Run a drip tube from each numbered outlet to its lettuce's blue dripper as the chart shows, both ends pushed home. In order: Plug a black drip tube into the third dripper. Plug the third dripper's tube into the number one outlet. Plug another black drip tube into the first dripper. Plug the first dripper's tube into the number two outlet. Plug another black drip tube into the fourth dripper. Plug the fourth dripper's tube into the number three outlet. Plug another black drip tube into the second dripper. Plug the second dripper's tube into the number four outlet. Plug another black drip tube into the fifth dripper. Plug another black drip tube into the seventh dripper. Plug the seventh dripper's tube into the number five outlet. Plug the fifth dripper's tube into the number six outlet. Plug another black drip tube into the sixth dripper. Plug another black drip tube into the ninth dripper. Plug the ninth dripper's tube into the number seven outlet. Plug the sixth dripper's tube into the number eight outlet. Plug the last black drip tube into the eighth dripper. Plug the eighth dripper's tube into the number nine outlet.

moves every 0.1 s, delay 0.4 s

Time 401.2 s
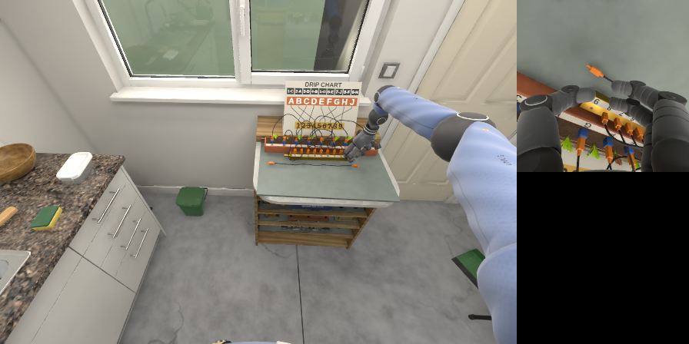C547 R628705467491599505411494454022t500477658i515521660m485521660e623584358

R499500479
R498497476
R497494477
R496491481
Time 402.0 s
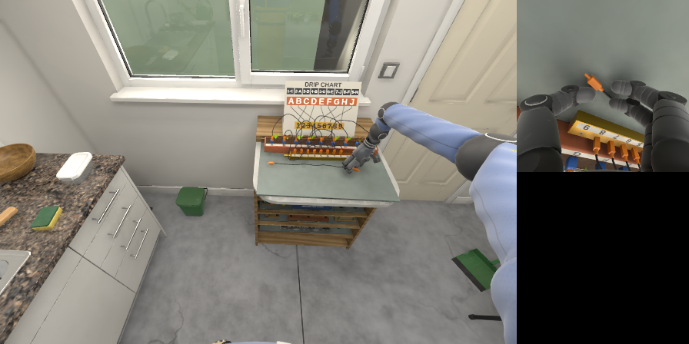C547 R627714458488599508411493454022t500477658i515521660m485521660e637591348

R502486496494541501500
R503486497494544501500
R503486497494545501500
R501486497494545500500
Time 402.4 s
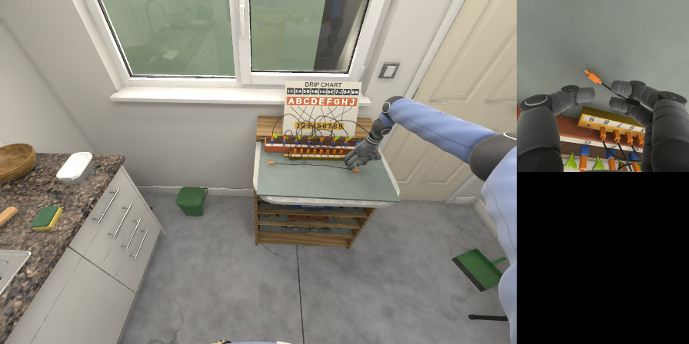C547 R627706456489599507403491477022t500477658i515521660m485521660e642589345

R501487497495544499500
R501487497495544499500
R502487497495545500500
R502486497496545499500
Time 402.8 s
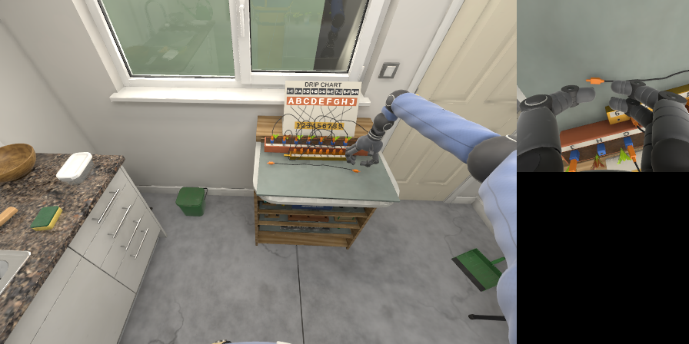C547 R629701455492600505410491542022t500477658i515521660m485521660e642590345

R502487497497544498500
R501487497497542498500e491494507
R501489497498535499500e493489509
R501490498498526499500e492488508
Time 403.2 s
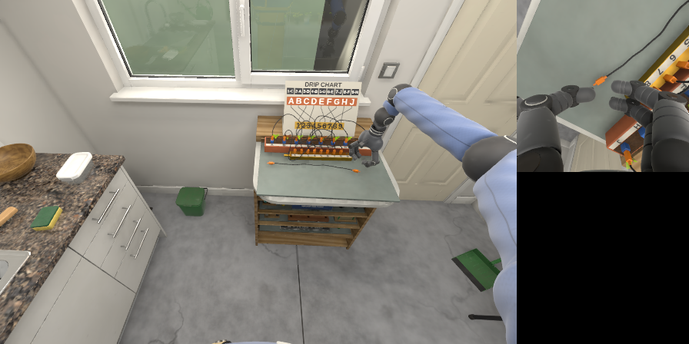C547 R630696454496600502455496589022t500477658i515521660m485521660e640591346

R500494498499514499500
hold
hold
R499498498500500500500
